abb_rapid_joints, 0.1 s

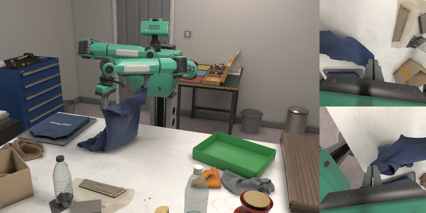R joints 112 6 -84 121 -62 92 32, 300 41 1154, -2 -14 -99, 99 -11 -1, 4. L joints 107 9 -100 59 -66 87 -47, 714 0 1154, -1 -15 -99, 99 -11 1, 3. Torso joints 669. Base. Camera 1922 772 1687, -87 -34 -35, -37 93 2
T_ROB_R: MoveAbsJ [112.1,6.1,-83.9,121.1,-62.5,92.4,31.7], vmax, fine, tool0;
T_ROB_R: g_MoveTo 3.7;
T_ROB_L: MoveAbsJ [106.8,9.2,-99.8,59.0,-66.5,86.5,-47.4], vmax, fine, tool0;
T_ROB_L: g_MoveTo 2.9;
Set_torso [668.6];
Set_base [0.0,0.0,0.0];

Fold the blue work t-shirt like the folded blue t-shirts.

T_ROB_R: MoveAbsJ [112.0,9.7,-83.6,124.2,-61.3,92.6,33.2], vmax, fine, tool0;
T_ROB_R: g_MoveTo 1.2;
T_ROB_L: MoveAbsJ [106.5,4.2,-99.6,55.0,-65.9,86.8,-48.3], vmax, fine, tool0;
T_ROB_L: g_MoveTo 1.3;
Set_base [2.0,14.5,1.8];
